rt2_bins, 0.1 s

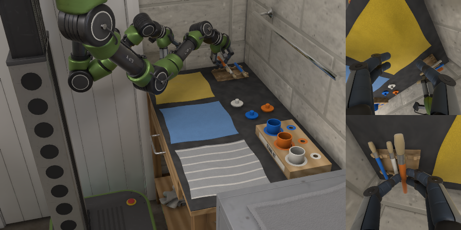R 644 243 884, 24 34 -91, -97 1 -25, 7, tips 0 -12 145, 12 12 147, -12 12 146. L 428 252 919, 34 0 -94, 72 64 26, 54, tips 0 36 146, 12 -35 146, -12 -35 146. Base. Camera 90 -1339 1649, 17 83 -53, 97 -22 -5

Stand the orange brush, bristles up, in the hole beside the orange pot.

0 129 121 132 128 115 129 255 128 128 128 128 128 128 128 128 128 128 128 128 128 128 128 146 128 128 128 128 128 128 128 128 128 128 128 128
